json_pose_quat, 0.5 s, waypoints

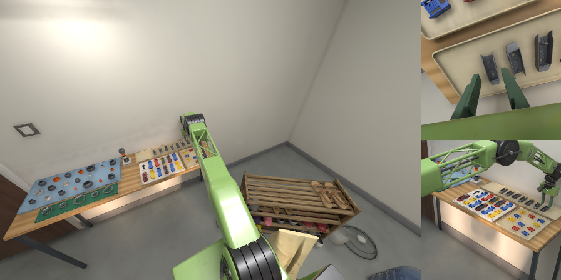R 1155 -160 41, 0 0 -100, 5 100 0, 42. Base. Camera 18 155 930, 71 -36 -61, -45 -89 0
{"arm": {"position": [1.155, -0.160, 0.041], "rotation": [0.001, 0.023, 1.000, 0.002], "gripper": 0.042}, "base": [0.000, 0.000, 0.000]}

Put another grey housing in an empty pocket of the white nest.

{"arm": {"position": [1.156, -0.160, 0.012], "rotation": [0.002, 0.021, 1.000, -0.001]}}
